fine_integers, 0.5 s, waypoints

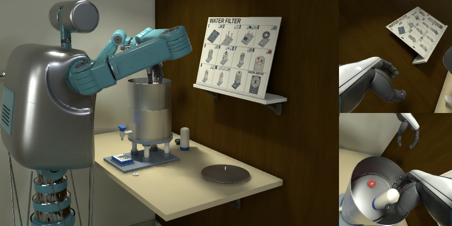R 458 -19 347, 0 -1 -100, 82 58 -1, 47, tips 15 16 124, 24 77 126, 7 77 125. L 599 182 413, 43 -25 -87, -75 43 -50, 46, tips 15 -16 124, 24 -77 125, 6 -78 126. Base. Camera -395 -1467 618, 53 82 -23, 84 -54 1
45841,-1872,34668,14418,27839,-168,4684,1456,1561,12443,2396,7740,12570,662,7750,12523,59949,18205,41269,-14039,24352,-6503,4609,1521,-1649,12416,2403,-7749,12531,633,-7767,12554,0,0,0

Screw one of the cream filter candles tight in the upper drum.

45914,-1871,34662,9302,30009,33,4794,1463,1568,12445,2394,7806,12570,662,7779,12572,59931,18272,41268,-14043,24351,-6495,4686,1497,-1676,12418,2405,-7682,12540,636,-7763,12558,-20,-4,0
